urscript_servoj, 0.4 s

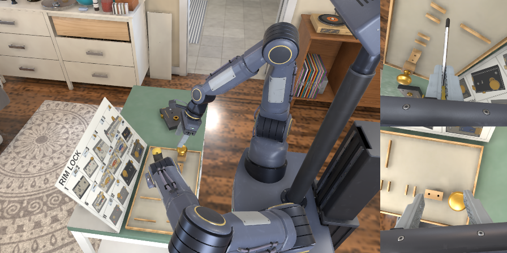R joints -69 29 -77 129 45 27 123, 405 -180 158, 37 14 -92, 27 -96 -4, 58. L joints 17 44 45 113 -48 32 -8, 434 -3 125, 13 -48 -87, 91 41 -9, 5. Torso joints 565. Base. Camera 290 564 948, 7 -72 -69, -99 -12 3
servoj([-1.1993, 0.5110, -1.3453, 2.2570, 0.7818, 0.4638, 2.1423]) # right
rq_move(120) # right
servoj([0.2915, 0.7671, 0.7871, 1.9640, -0.8386, 0.5527, -0.1408]) # left
rq_move(244) # left
set_torso([0.565])
set_base([0.000, 0.000, 0.0000])

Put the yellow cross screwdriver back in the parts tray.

servoj([-0.6993, 0.4782, -0.7840, 2.3631, 1.0977, -0.0032, 2.0107]) # right
servoj([0.0988, 0.6831, 0.5844, 2.0160, -0.6176, 0.4685, 0.5695]) # left
rq_move(255) # left
set_base([0.000, 0.000, 0.0002])
